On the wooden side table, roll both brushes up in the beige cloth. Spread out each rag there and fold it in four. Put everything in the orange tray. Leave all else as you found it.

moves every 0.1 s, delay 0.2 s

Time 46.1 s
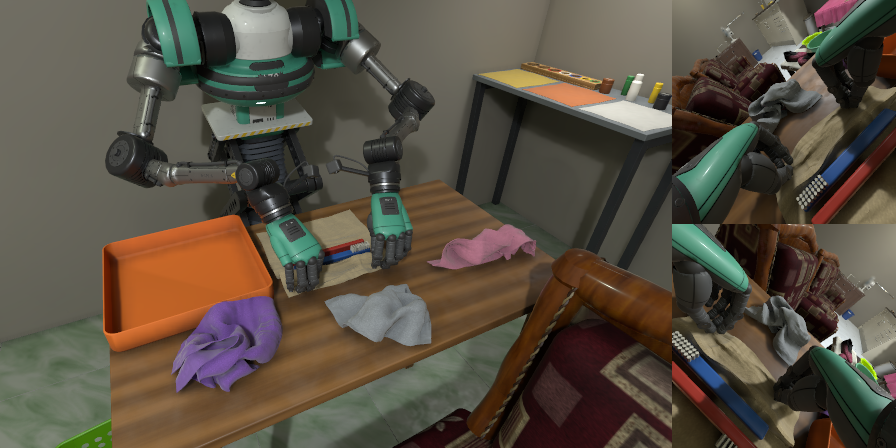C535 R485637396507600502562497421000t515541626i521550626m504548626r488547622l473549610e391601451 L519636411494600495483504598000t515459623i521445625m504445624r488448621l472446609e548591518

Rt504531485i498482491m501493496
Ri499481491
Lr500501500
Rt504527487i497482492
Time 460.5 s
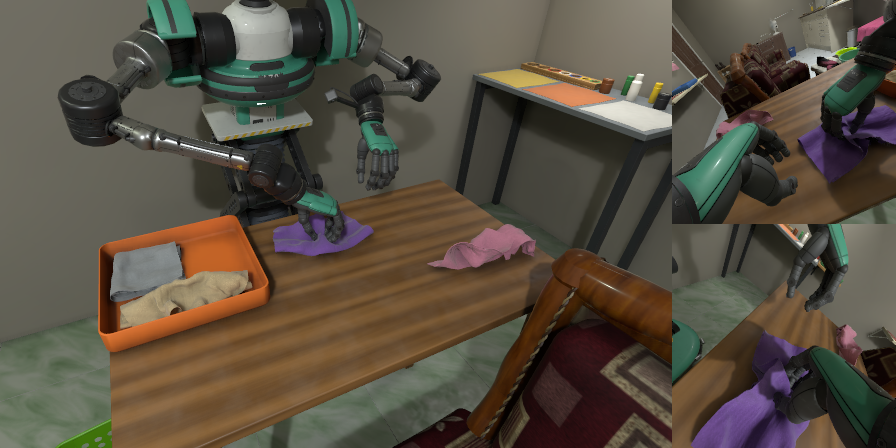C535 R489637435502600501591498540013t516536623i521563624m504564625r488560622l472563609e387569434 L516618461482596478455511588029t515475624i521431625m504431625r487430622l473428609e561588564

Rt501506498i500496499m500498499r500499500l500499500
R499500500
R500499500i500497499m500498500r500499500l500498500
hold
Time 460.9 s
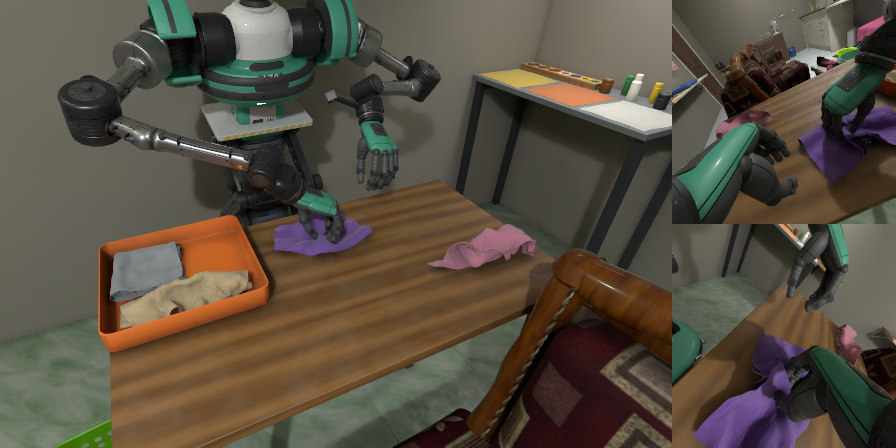C535 R488637435502600501591498540006t516540622i521560624m504562624r488559622l472562609e386569434 L516618461482596478455511588029t515475624i521431625m504431625r487430622l473428609e561588564

R500499501t500502500
Rm500499500
Rr500499500
Rt500503499i500498500m500498499l500499500
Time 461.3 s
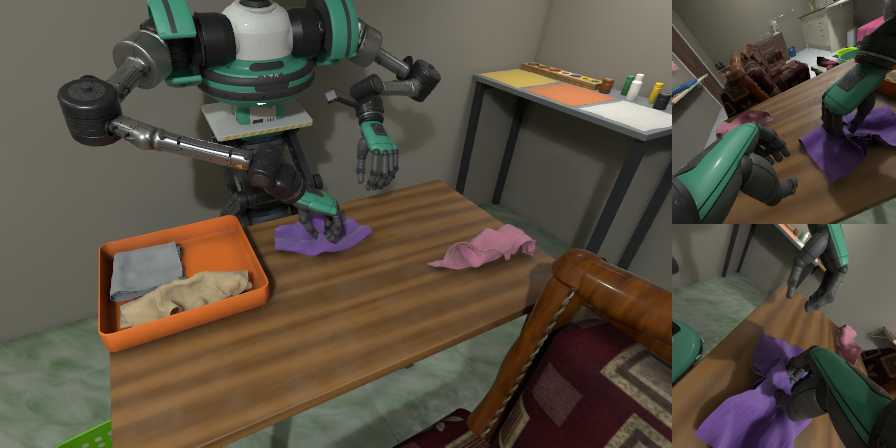C535 R488636435501600501591498540004t516542622i521559624m504561625r488558622l472560609e386568434 L516618461482596478455511588029t515475624i521431625m504431625r487430622l473428609e561588564

hold
Rr500499500
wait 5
R500497500
R500494500
R500490499
R500488500
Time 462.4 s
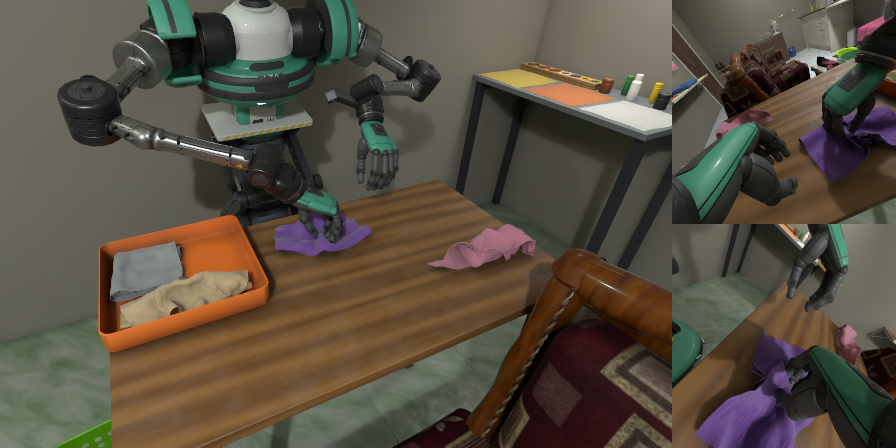C535 R489636435501600501591498540003t516542622i521559624m504560624r488557622l472559609e386568434 L516618461482596478455511588029t515475624i521431625m504431625r487430622l473428609e561588564

R500486500
R500485500
R499485500
R499484500m500499500
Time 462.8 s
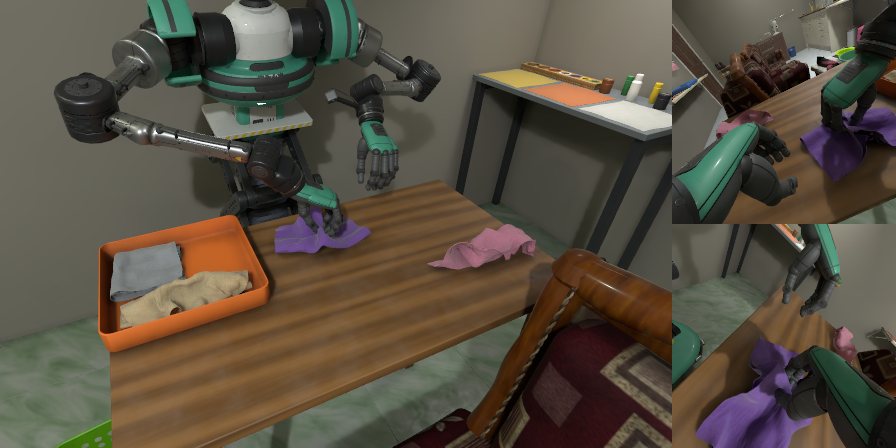C535 R488631435501600501591498540002t516542622i521559624m504560624r488557622l472559609e385566434 L516618461482596478455511588029t515475624i521431625m504431625r487430622l473428609e561588564

R500483500
R500482501
R499481501
R499480500m500499500e497489499
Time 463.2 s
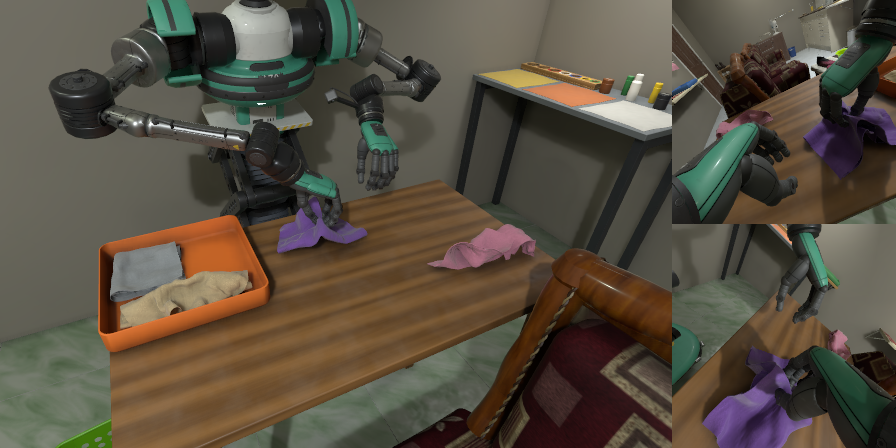C535 R488625435501600501591498540002t516542622i521559624m504560624r488557622l472559609e385564434 L516618461482596478455511588029t515475624i521431625m504431625r487430622l473428609e561588564

R498480500
R498480501i500498500r500499500
R499478501500499500500
R499477501
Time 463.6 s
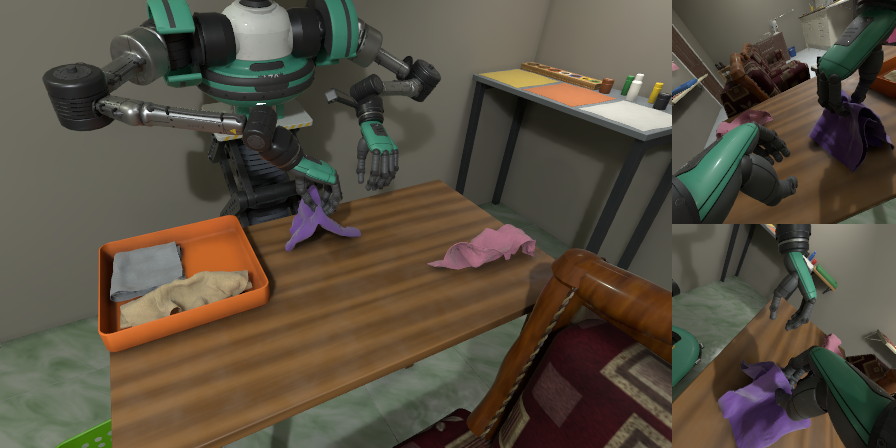C535 R488617435501600501591498540002t516542622i521559624m504560624r488557622l472559609e383560433 L516618461482596478455511588029t515475624i521431625m504431625r487430622l473428609e561588564

R498476501500499499500t500503499i500497499m500498500l500499500
R497476501501499499500
R497478500501499499500
R498482500t500504499r500499500
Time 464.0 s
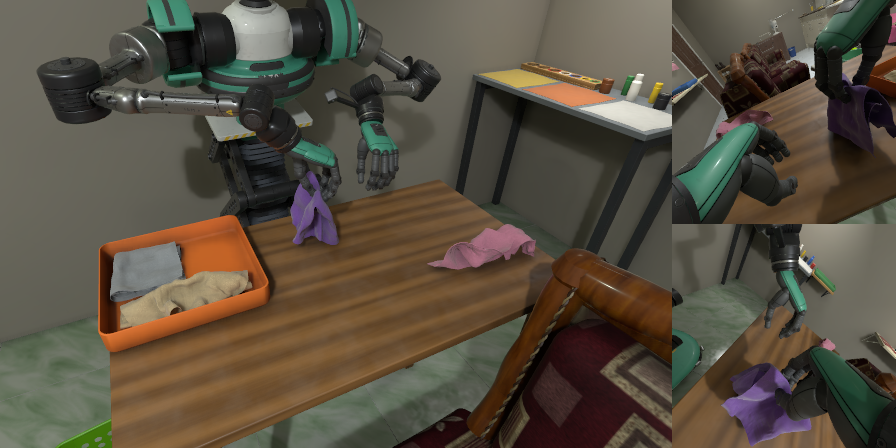C535 R487608435502600501591498542002t516542622i521558624m504559625r488557622l472559609e382557433 L516618461482596478455511588029t515475624i521431625m504431625r487430622l473428609e561588564

R499490500
hold
Rm500498499l500499500
Rt500504499
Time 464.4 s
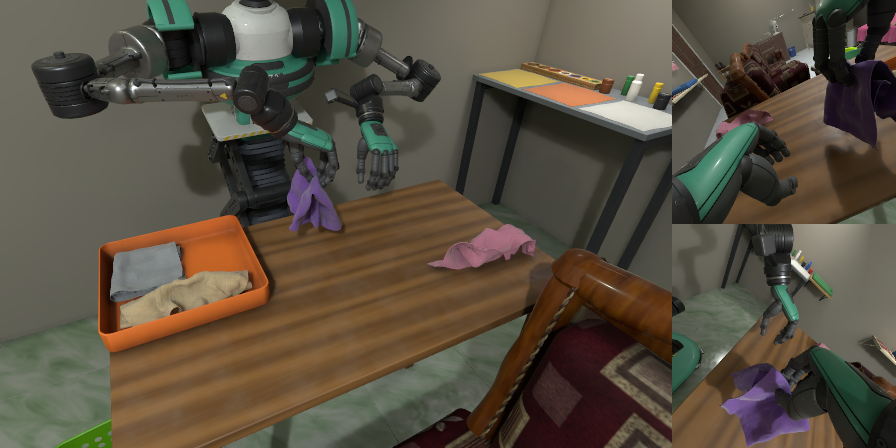C535 R486602435503600501591497542002t516542622i521558624m504559625r488556622l472558609e381556433 L516618461482596478455511588029t515475624i521431625m504431625r487430622l473428609e561588564

hold
Ri499497499
Ri499496499r500499500
Rt500504499
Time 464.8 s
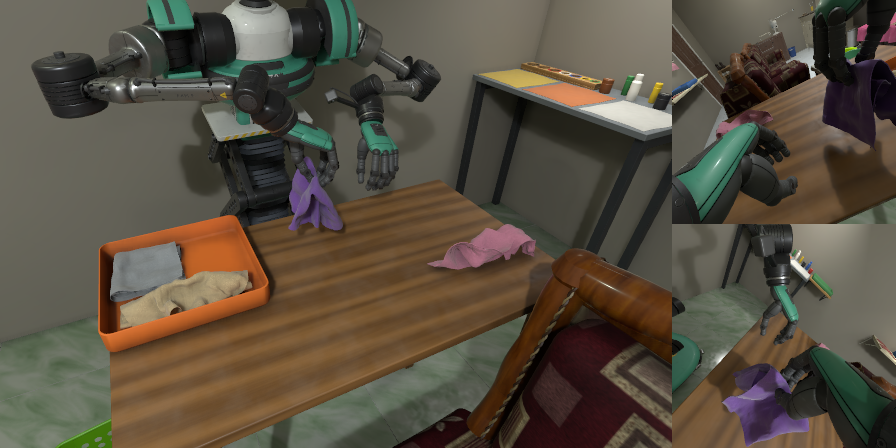C535 R486602435503600501591497542001t516542622i521558625m504559625r488556622l472557609e382556433 L516618461482596478455511588029t515475624i521431625m504431625r487430622l473428609e561588564

hold
hold
Rt500505499l501499500
Rt500505498m500498499
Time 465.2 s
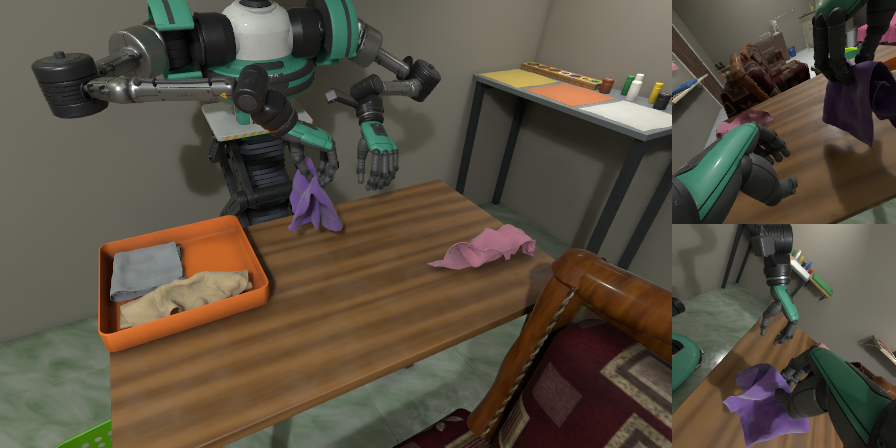C535 R486602435503600501591497542001t516542622i521558625m504559625r488555622l472557609e382556433 L516618461482596478455511588029t515475624i521431625m504431625r487430622l473428609e561588564

hold
R500497500500501499500i500495498m500497499r500499500 L501498500500500503500
R500493499500503499500e498493500 L501496499499499506500
R499489498500505500500i500495499 L502495498498499508500
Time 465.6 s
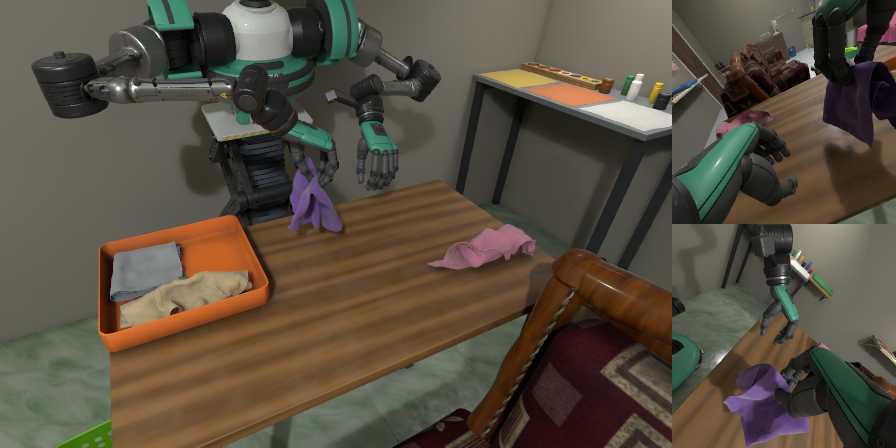C535 R486602435503600501591497542001t516543622i521559625m504559625r488555622l473556609e382556433 L516618461482596478455511588029t515475624i521431625m504431625r487430622l473428609e561588564

R499487497500507500500 L502494498498499509500
R499486497500508500500 L502493497497498511500
R499486497500508500500 L502493497497498512500r500501500l500501500
R499485497499508501500 L502493497496498513500t500498500i500501500m500501500
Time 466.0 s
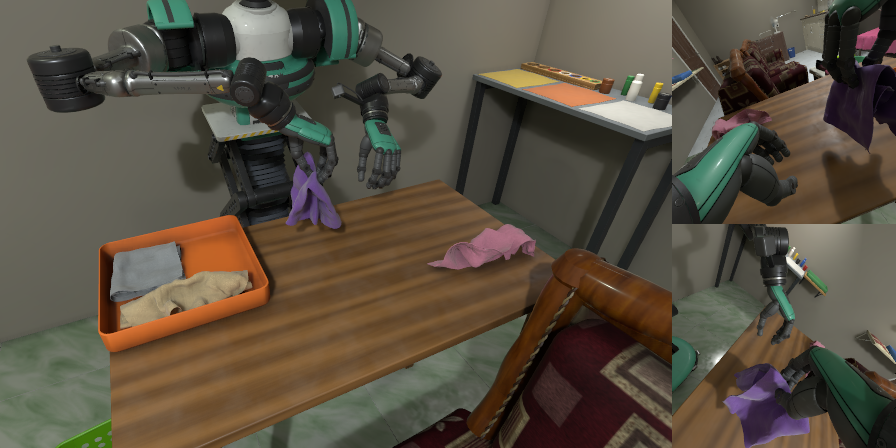C535 R486597434504600501594496535001t516542622i521558625m504558624r488554622l473556609e380553434 L516616460471593476452508588029t515475624i521431625m504431625r487430622l473428609e562585567

R499484497499508501500 L502492497496497513500t500500501i500500501
R499484497500509500500 L502491496495497514500t500498500i500501500
R499484496500510500500 L502492496495497514500t500501500
R499484496500510500500 L501493497494497514500
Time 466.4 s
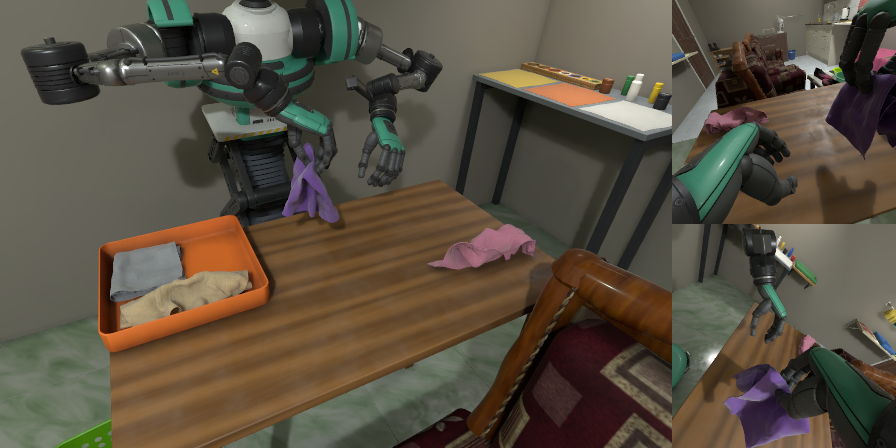C535 R486592433503600500597497526001t516542622i521558625m504558624r488554622l473556609e379550434 L516613459458586471449504586028t515474624i521431625m504431625r487431622l472429609e563582571

R499484496500509500500 L501492497494497513500
R499485497500509500500 L501492497493497512500
R499486497500509500500 L501492496493497512500t500499500
R499486497500509500500 L499494496493497512500t500496500i500501500m500501500
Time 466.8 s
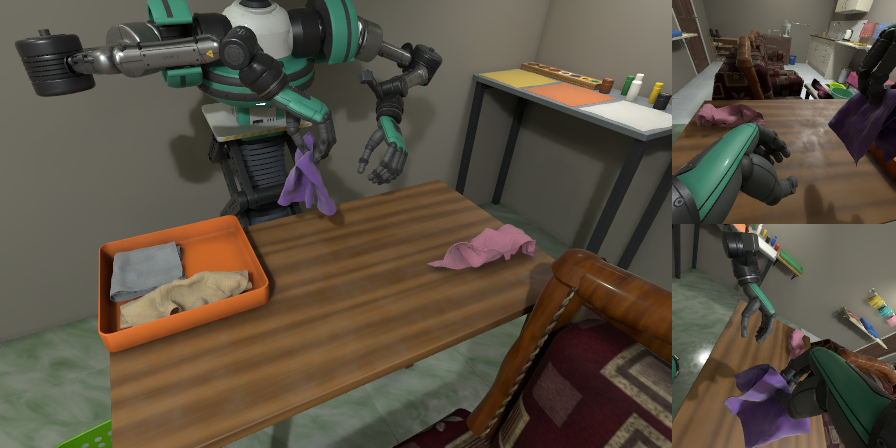C535 R485585431503600500599497511001t516542622i521558625m504558624r488554622l473556609e377547435 L517609457443572462445500583028t515475624i521432625m504432625r487431622l472429609e563578576

R499487497500510500500e499489502 L499494496492497512500t500500501i500500501m500500501
R499487497500510501500 L498493496491497512500t500501500m500500501
R499487497500510501500 L497493495491497512500t500501500m500501500r500501500l500501500
R499487497500510501500 L495493494490497513500m500501500
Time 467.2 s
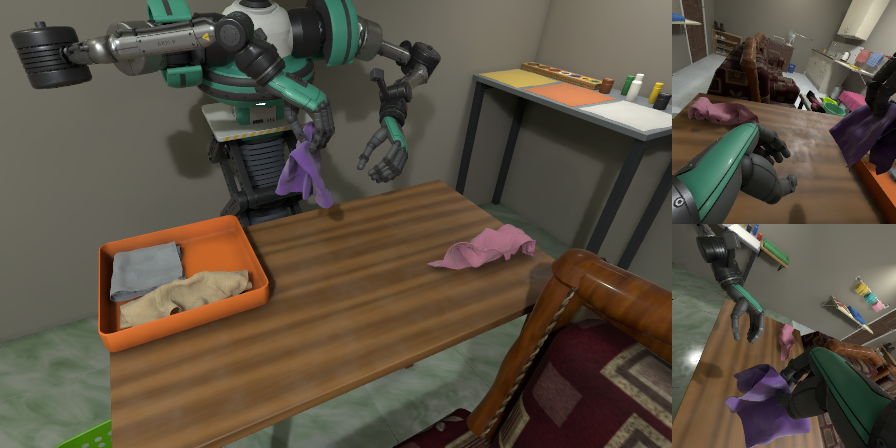C535 R485580430502600500600498497001t515542622i521558625m504558624r488554622l473556609e376543435 L516606455433557452442500581026t515474625i521432626m504432626r487431622l472429609e562579579

R499486496500511500500 L494493493490497513500i500501499m500501499
R499486496500511500500 L494493493490498513500
R498487497500511500500 L494493493490497513500t500499500
R499487497500511500500 L493493492490497513500
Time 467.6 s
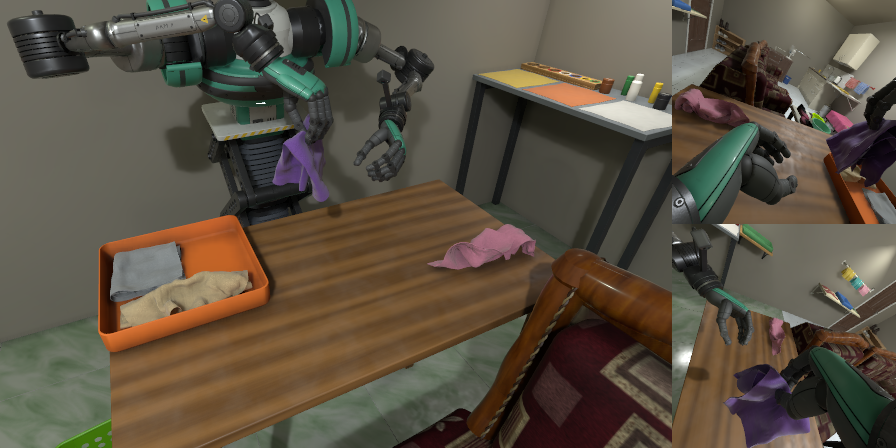C535 R485575428501600500598499483001t515542622i521558625m504558624r488554622l473556609e377540436 L514602452427538443439499579026t515474624i521433626m504433625r487432622l472430609e557588581

R499488497500510500500 L492494492490497512500r500501500l500501500
R499488497500510500500 L492494493490498511500
R498489497500510501500 L492495493490498511500
R499490497500509500500 L492494493491498510500
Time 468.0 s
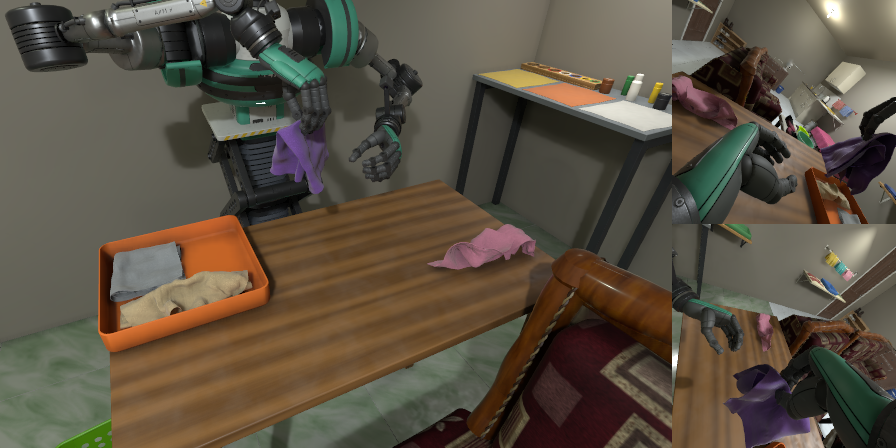C535 R484570427501600500595499468001t515542622i521558625m504558624r488554622l473556609e377537436 L511599449424516437436499577025t515473624i521433625m504433625r487432622l472430609e548599580

R499491497500508500500 L493495494492498509500i500501500
R499493498500507500500 L494496495494498508500t500496499
R499493498500505501500e502491502 L495497495495498507500t500499500i500500501
R500496499500503500500e501492502 L497497497496499504500
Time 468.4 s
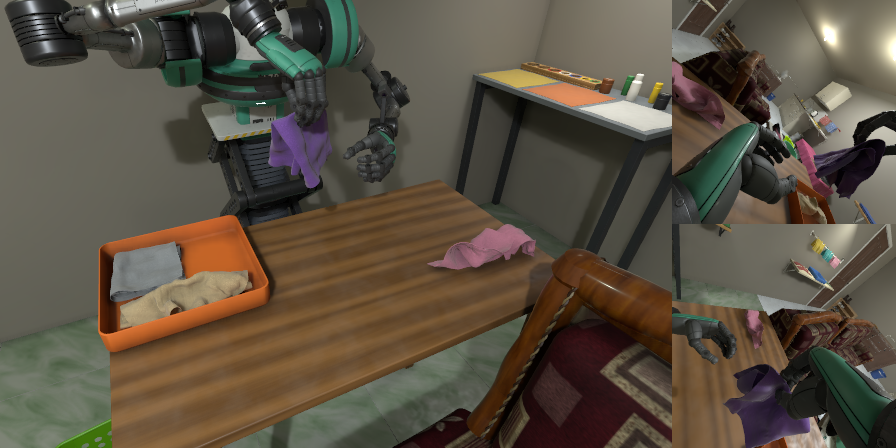C535 R484566426501600500590499457001t515542622i521558625m504558624r488554622l473556609e378535437 L508596446425498434434500575025t515473624i521434625m504433625r487433622l472431609e540607579

R500498500e499497501
Re499501500 L500499500t500501500i500501499
hold
hold
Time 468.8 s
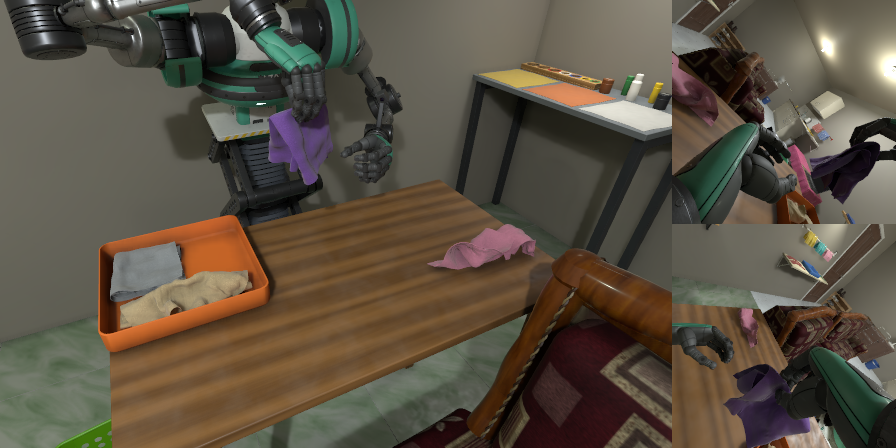C535 R484565425501600500588499453001t515542622i521558625m504558624r488554622l473556609e378533437 L507595445426491434433500575024t515472624i521433626m504433625r487433622l472431609e537609578

hold
hold
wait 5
L495502500498498502500t500498500l500501500
L490505498496495504500t501494499i500502500m500501500r500501500
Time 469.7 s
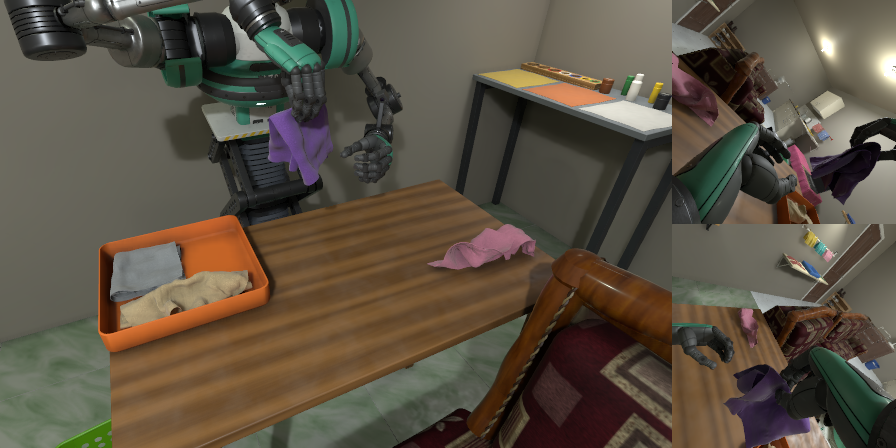C535 R484565425501600500588499453001t515542622i521558625m504558624r488554622l473556609e378533437 L507595445426491434433500575024t515473624i521434625m504433625r487433622l472431609e537610578

L486507497495493506500t500499500i500499500m500500501
L484507497494492507500t500495499i500502500m500501500
L482507497493491507500t500503500i500499500m500501500
L481506496492491507500t500502501
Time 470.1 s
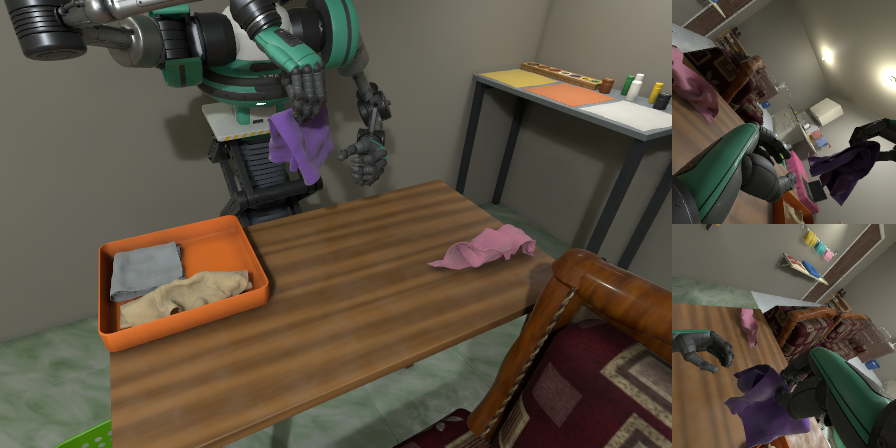C535 R484565425501600500588499453001t515542622i521558625m504558624r488554622l473556609e378533437 L503597444431483429428500570021t515470624i521435625m504433625r487434622l472431609e521618578

L482505495492491506500
L482504495492491506500t500502500i500499500r500501500l500501500
L482502495492490506500t500500499i500501500
L483501496492491505500t500499500
